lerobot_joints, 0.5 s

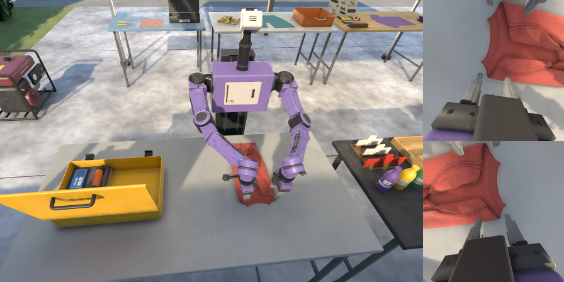R joints 79 1 111 35 -67 -116 -20, 638 -52 74, -9 10 -99, 100 2 -9, 49. L joints 73 8 123 46 -73 -124 -14, 635 93 73, -8 -10 -99, -100 -2 8, 47. Torso joints 700. Base. Camera 1225 -284 999, -71 8 -70, 8 100 3
{"right_j1.pos": 79.5, "right_j2.pos": 1.1, "right_j3.pos": 111.2, "right_j4.pos": 35.2, "right_j5.pos": -67.0, "right_j6.pos": -115.9, "right_j7.pos": -20.1, "right_grip.pos": 52, "left_j1.pos": 72.8, "left_j2.pos": 8.0, "left_j3.pos": 123.4, "left_j4.pos": 46.0, "left_j5.pos": -73.1, "left_j6.pos": -123.8, "left_j7.pos": -13.7, "left_grip.pos": 50, "t1.pos": 700.5, "forward.pos": 0.0, "left.pos": 0.0, "turn_left.pos": 0.0}

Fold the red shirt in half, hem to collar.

{"right_j1.pos": 76.9, "right_j2.pos": -1.2, "right_j3.pos": 108.3, "right_j4.pos": 29.4, "right_j5.pos": -70.4, "right_j6.pos": -108.2, "right_j7.pos": -27.4, "right_grip.pos": 52, "left_j1.pos": 70.2, "left_j2.pos": 7.2, "left_j3.pos": 120.6, "left_j4.pos": 42.6, "left_j5.pos": -77.8, "left_j6.pos": -115.3, "left_j7.pos": -20.5, "left_grip.pos": 50, "t1.pos": 700.5, "forward.pos": 0.0, "left.pos": 0.0, "turn_left.pos": 0.0}
